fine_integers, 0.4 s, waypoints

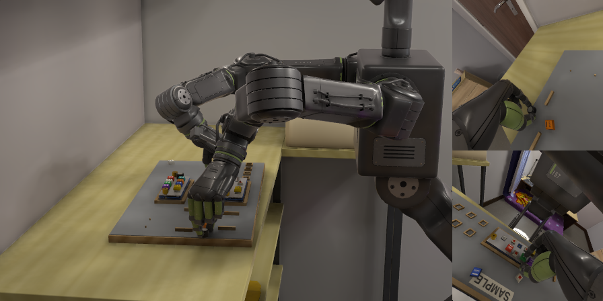R 401 22 65, 0 -13 -99, -100 -10 1, 7, tips 15 30 124, 16 62 124, 7 43 74, -10 40 66, -22 39 59. L 404 271 36, 0 0 -100, -47 -88 0, 6, tips 15 -32 125, 16 -61 126, 6 -44 74, -10 -40 65, -21 -39 59. Base. Camera 175 1693 581, 13 -96 -26, -99 -13 0
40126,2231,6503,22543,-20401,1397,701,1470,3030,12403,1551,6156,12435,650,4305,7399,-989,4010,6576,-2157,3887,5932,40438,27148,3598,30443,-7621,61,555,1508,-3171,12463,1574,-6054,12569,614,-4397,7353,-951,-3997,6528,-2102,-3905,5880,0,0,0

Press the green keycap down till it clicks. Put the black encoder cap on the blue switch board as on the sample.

41912,896,7612,21826,-21341,1280,1070,1470,2832,12401,1494,6672,12554,643,4323,7360,-992,4017,6584,-2137,3884,5937,40467,24944,5498,30138,-8669,14,0,1612,-4065,12251,1674,-5154,12369,619,-4405,6901,-947,-3996,6068,-2013,-4012,5522,9,-11,-1
